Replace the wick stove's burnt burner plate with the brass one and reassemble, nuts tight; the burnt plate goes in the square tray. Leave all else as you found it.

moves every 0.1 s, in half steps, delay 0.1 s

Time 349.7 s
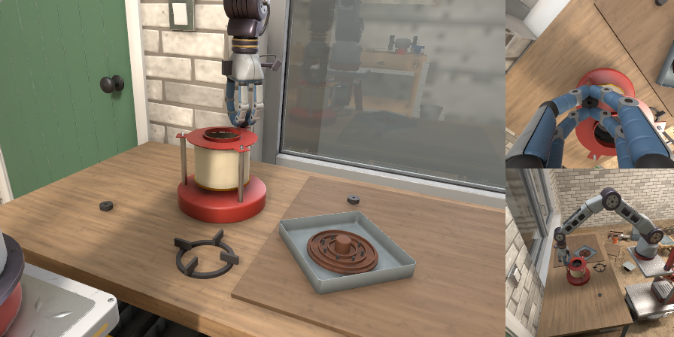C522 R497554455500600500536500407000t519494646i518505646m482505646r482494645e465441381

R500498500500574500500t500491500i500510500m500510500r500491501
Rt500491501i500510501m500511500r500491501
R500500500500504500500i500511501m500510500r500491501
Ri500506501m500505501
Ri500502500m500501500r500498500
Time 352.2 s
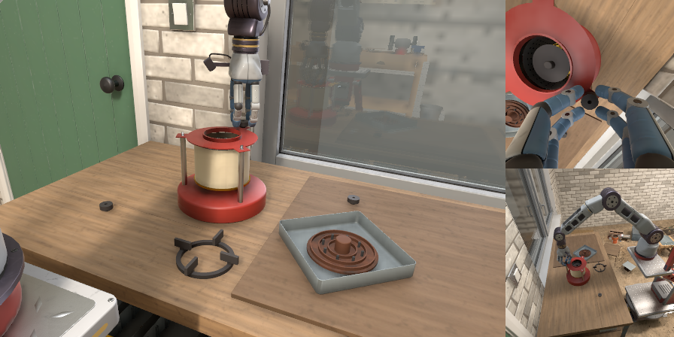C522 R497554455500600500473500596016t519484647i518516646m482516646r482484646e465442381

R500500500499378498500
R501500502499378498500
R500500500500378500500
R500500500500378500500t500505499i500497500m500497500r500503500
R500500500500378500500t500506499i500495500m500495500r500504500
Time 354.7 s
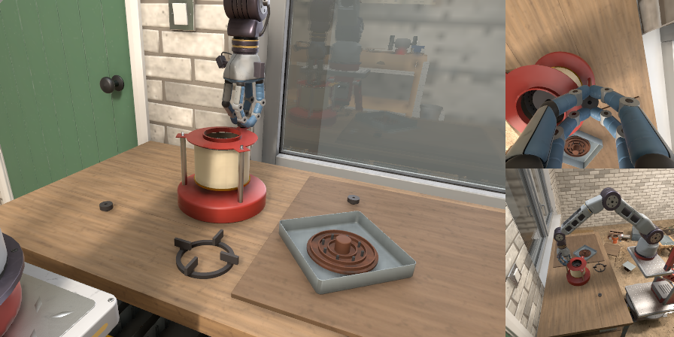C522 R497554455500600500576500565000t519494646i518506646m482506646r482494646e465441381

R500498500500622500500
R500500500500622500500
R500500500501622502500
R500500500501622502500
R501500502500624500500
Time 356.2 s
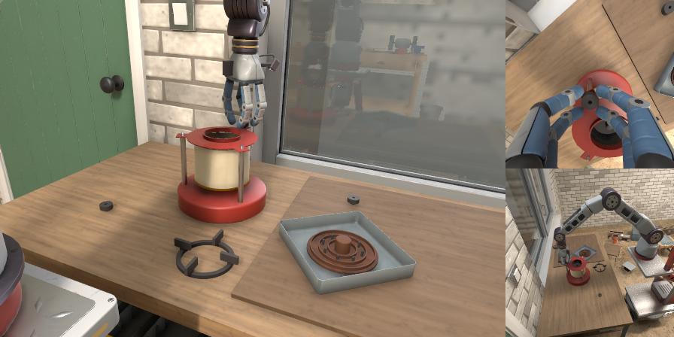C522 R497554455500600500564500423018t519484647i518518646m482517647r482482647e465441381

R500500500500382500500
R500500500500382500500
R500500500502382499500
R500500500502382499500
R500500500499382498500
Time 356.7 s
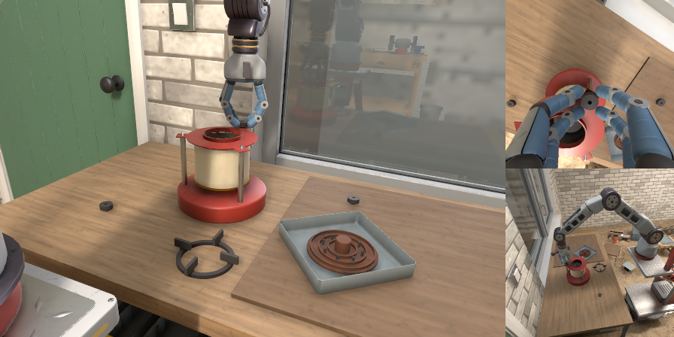C522 R497554455500600500598500520017t519484647i518517646m482516647r482484647e465442381

R500500500499382498500t500504500i500498500m500497500r500503500
R500500500500382500500t500505500i500496500m500495500r500505500
R500500500500382500500t500505500r500505500
R500500500500384500500t500505500i500496501m500495500r500505500
R500500500500432500500t500505500i500496501m500495500r500505500
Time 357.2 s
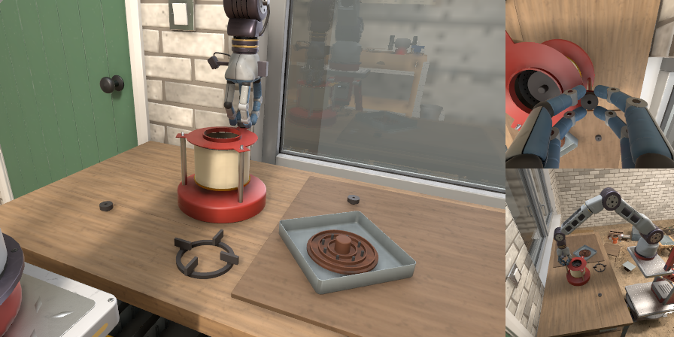C522 R497554455500600500528500596010t519488647i518514646m482513647r482488647e465441381

R500500500500520500500t500505500i500496500m500495500r500501500
R500500500500584500500t500505500i500494500m500495500r500499500
R500500500500606500500t499500500i500494500m500495500
R500500500500608500500i500494500m500500499
R500500500500608500500t500505498i500496498m500495498r500506498
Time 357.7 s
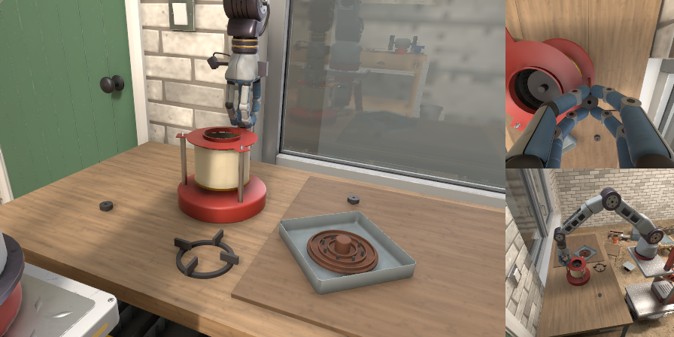C522 R497554455500600500546500589000t519493647i518509647m482508647r482490647e464441381

R500500500501608502500t500510496i500493496m500490495r500512496
R500500500501608502500t500513495i500490494m500485493r500515494
R500500500500608500500t500509496m500487494r500511495
R500500500500608500500t499507497i500492496m500489496r500508497
R500500500500608500500
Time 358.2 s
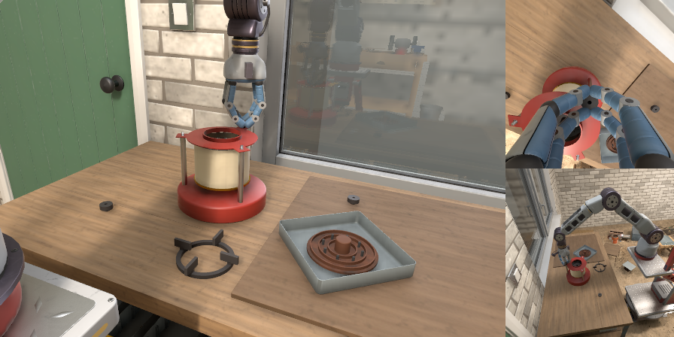C522 R497554455500600500599500511000t519495647i518506646m482507647r482494646e465442381

R500498500501608502500t499507497i500491496m500489495r500507497
R500500503500586500500i500492496
R500498500500544500500i500494497
Rt500508497i500493497m500489495r500506497
Rt500509496i500492496m500487494r500506497
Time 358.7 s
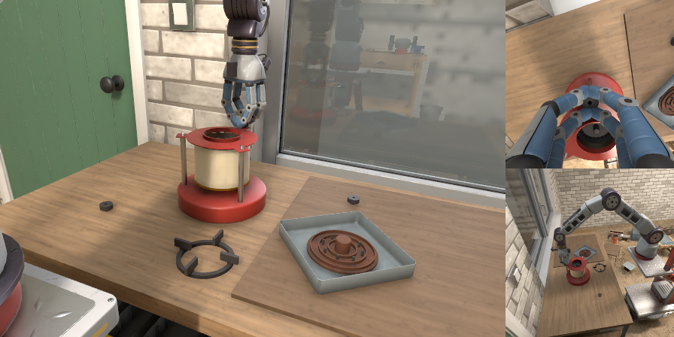C522 R497554455500600500578500438000t519495646i518503645m482506646r482498644e465442381

Rt499510495i500491495m500486493r500508496
Rt499510495
Ri500491496
R501496502
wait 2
R501496502500540500500m500487494
R501496502500578500500
R501498502500594500500
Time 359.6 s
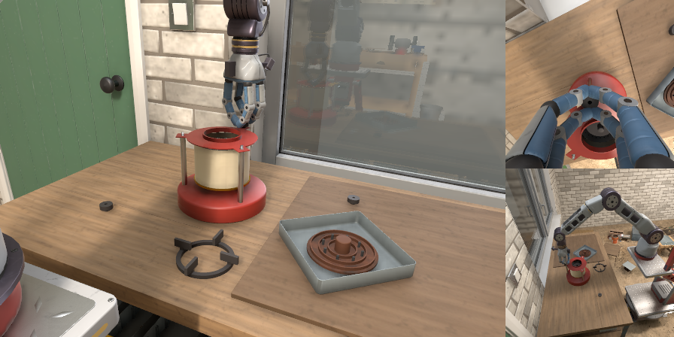C522 R497554455500600500565500424000t519494647i518503645m482507647r482499644e465441381

R500498500500590500500r500506497
R500500500500558500500m500483492
hold
hold
R500500500500502500500
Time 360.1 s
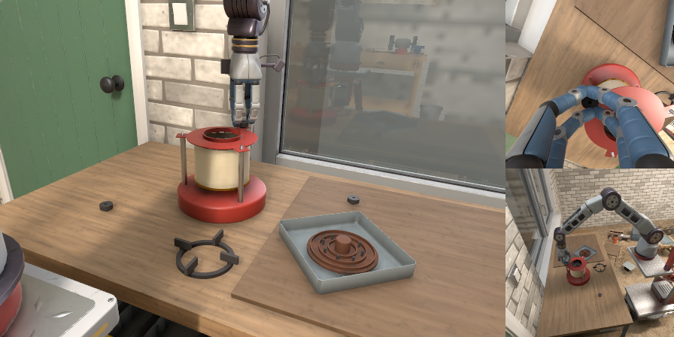C522 R497554455500600500521500402000t519492648i518502644m482510648r482501643e464441381

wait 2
Rt500508496i500497498m500487494r500499500
Rt500499498i500507501m500497497r500491503
Rt500494499i500513502m500504498r500484504
R500500500t500494499i500515503m500505498r500484504
Ri500516504m500504499r500484504
Ri500513503r500485504
Ri500503501r500495502
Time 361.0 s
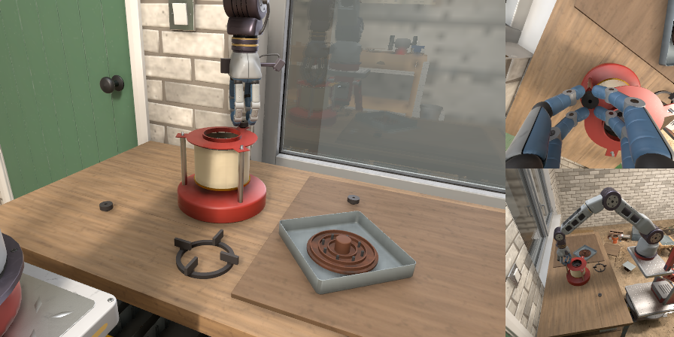C522 R497554455500600500520500402012t519485647i518514646m482514646r482488646e464441381

Ri500499500r500499500
Rr500502499
Rr500502499
Rr500501500
Ri500499500
hold
hold
R500502500
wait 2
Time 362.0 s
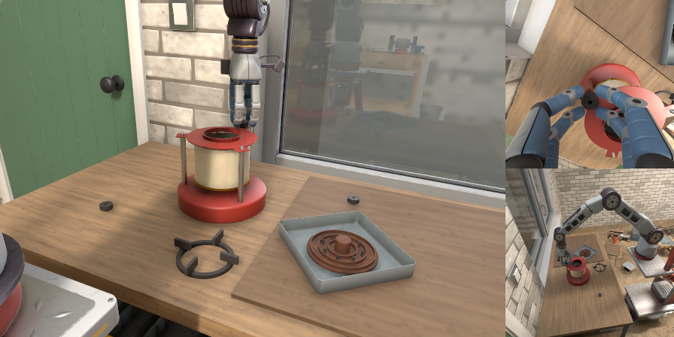C522 R497554455500600500520500402015t519485647i518516647m482516646r482484647e464441381

hold
R500482500
R502460499
R513442494500494500500
R531440488500486500500t500498500i500501500m500502500r500499500
R564458477500472500500t500495500i500505500m500505500r500495500
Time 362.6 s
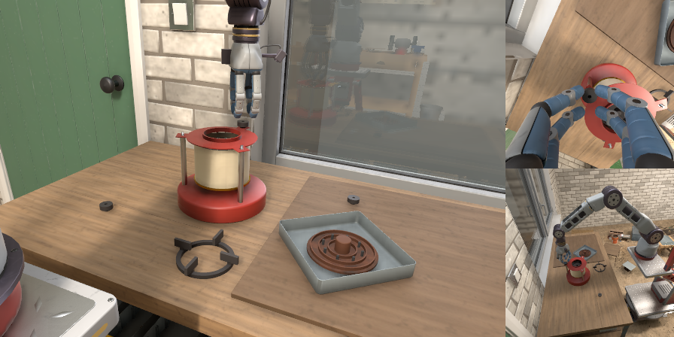C522 R498547455500600500521500402015t519485647i518516647m482516646r482484647e464439379

R590482468500458500500t500492500i500508500m500508500r500492500
R609506463498452501500t500490500i500510500m500510500r500490500
R612518460500450500500
R606540463500452500500
R596562466499454498500
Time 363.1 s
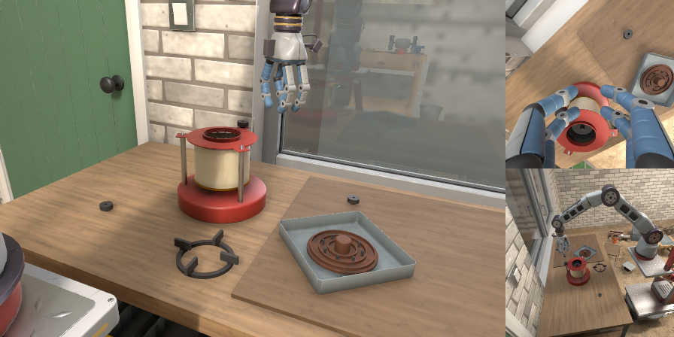C522 R521543447500600500555500416035t519474647i518525647m482525646r482475647e475440374

R590580468499458498500
R586584469502462499500
R584586470502462499500
R581586470502462499500
R575580472500466497500
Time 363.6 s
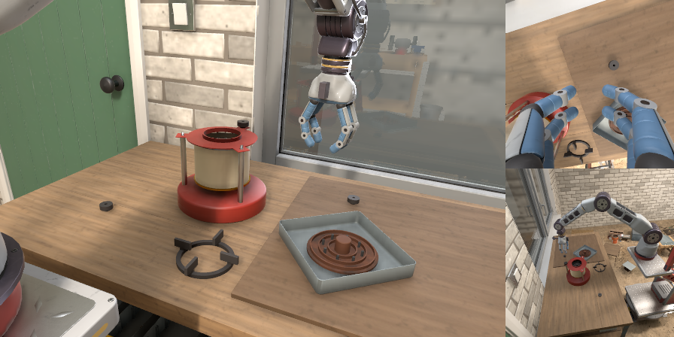C522 R545563438499600500582500443038t519473647i518527647m482527646r482473647e491455375

R568570476500470497500
R549552484500478500500
R532536489500486500500
R515516496
R506506498
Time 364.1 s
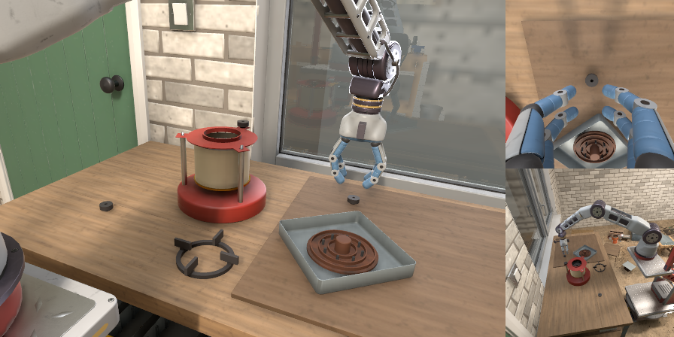C522 R561579432499600500593501464038t519473647i518527647m482527646r482473647e502469375

hold
hold
hold
R500512500500498500500
R500528500
R500544500500500500500
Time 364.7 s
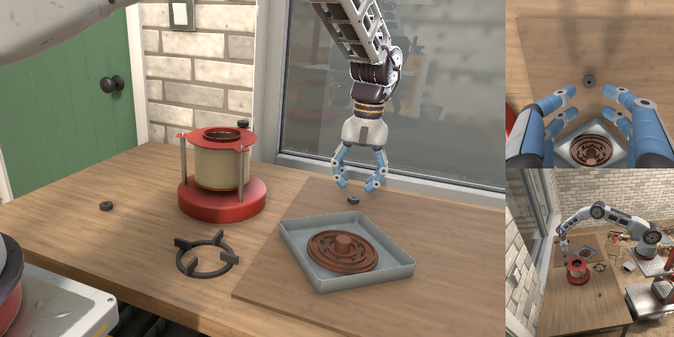C522 R561582432500600500594500466038t519473647i518527647m482527646r482473647e503470375

R500550500
R500544500
R500532500
R500516500
hold
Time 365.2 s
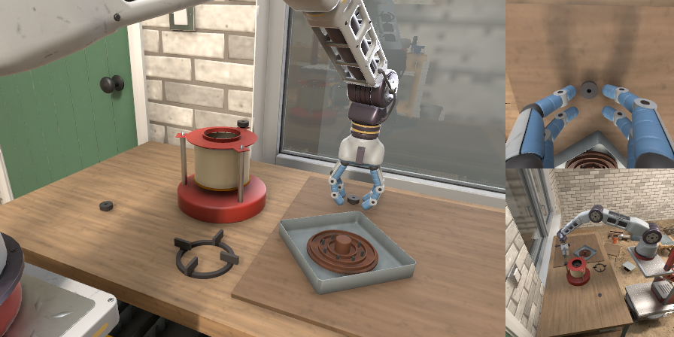C522 R561592432500600500594500465038t519473647i518527647m482527646r482473647e504477377

hold
Rt500502500i500497500m500498500r500502500
Rt500505500i500494500m500495500r500505500
Rt500509500i500491500m500492500r500509500
Rt500511500i500494500m500490500r500511500
Rt500505500i500494500m500495500r500505500
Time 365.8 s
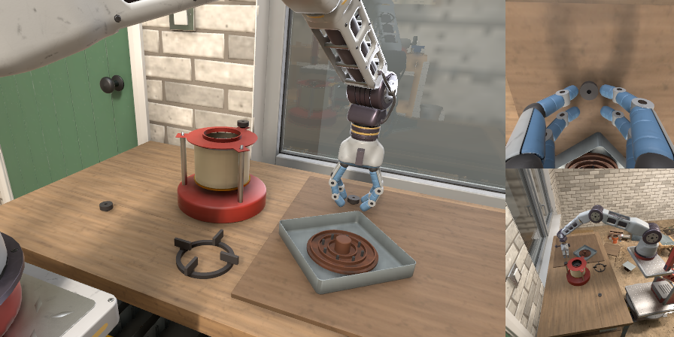C522 R561593432500600500594500465028t519478647i518522647m482523647r482477647e504478377

Rt500499500i500499499m500495500r500505500
Rt500503499i500494498m500498499r500503499
Rt500508497i500490496m500493497r500507497
Rt500513496i500486495m500489496r500511495
Ri500485495m500489496r500511496
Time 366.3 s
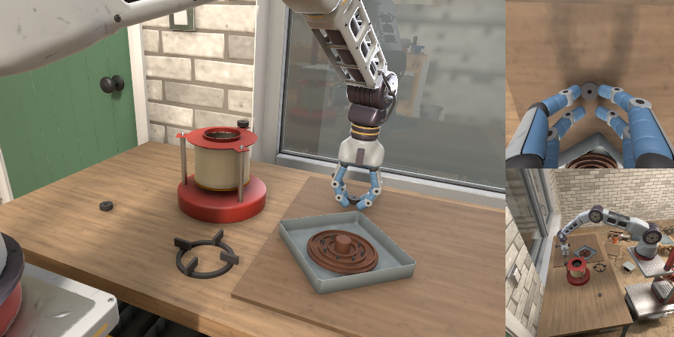C522 R561593432500600500594500465023t519481647i518520647m482515646r482486646e504478377

Rm500493498
Ri500484495r500503499
hold
hold
R500484500
R500468500
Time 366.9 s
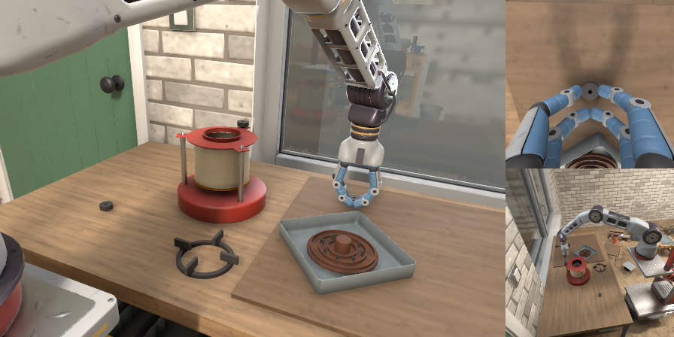C522 R561592432500600500594500465021t519482647i518520647m482507643r482494643e504478377

R500458500
R500460500
R500472500
hold
hold
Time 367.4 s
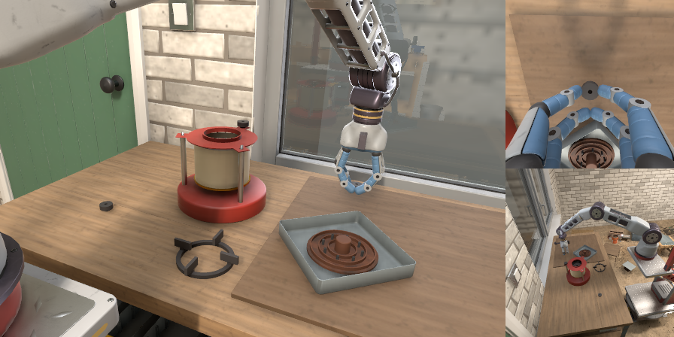C522 R561584432500600500594500465021t519482647i518520647m482507643r482494643e503472376

R487488500500496500500
R472472500500490500500
R450448499500484500500
R435434499500480500500
R420420500500476500500
